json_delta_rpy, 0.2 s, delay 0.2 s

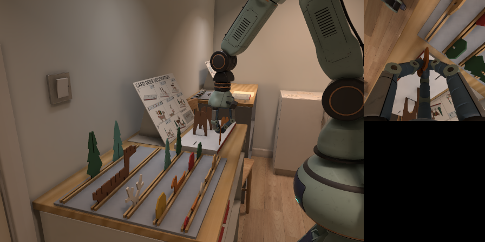R 346 -98 113, 1 0 -100, 99 11 1, 0, tips 0 -9 145, 4 4 146, -5 4 145. Base. Camera 205 824 422, 29 -91 -29, -95 -30 0

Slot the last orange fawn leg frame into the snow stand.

{"arm": {"position": {"x": 1.8, "y": -37.5, "z": 11.0}, "rotation": {"roll": -0.2, "pitch": 0.0, "yaw": 8.5}, "grip": 0.29}}
